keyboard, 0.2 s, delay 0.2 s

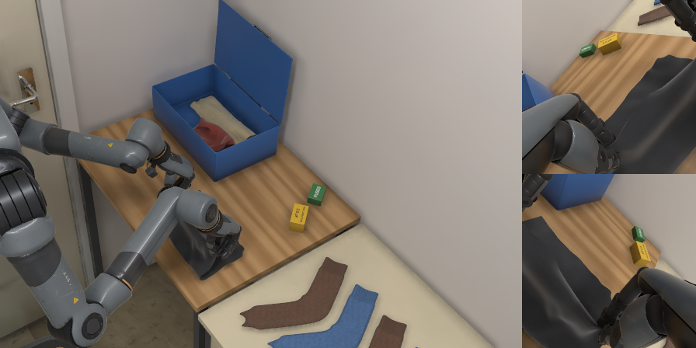R -18 1362 1109, -11 99 -12, 71 16 69, 0, tips 15 37 124, 24 50 125, 6 50 126, -13 48 121. L -132 1364 1287, -15 99 -6, -93 -16 -32, 0, tips 16 -39 124, 24 -51 125, 6 -48 125, -13 -47 121. Base. Camera 2242, 5 70 71, 100 -7 0

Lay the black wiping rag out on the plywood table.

R> d14 f10 w8 L> d14 f10 w9 e1
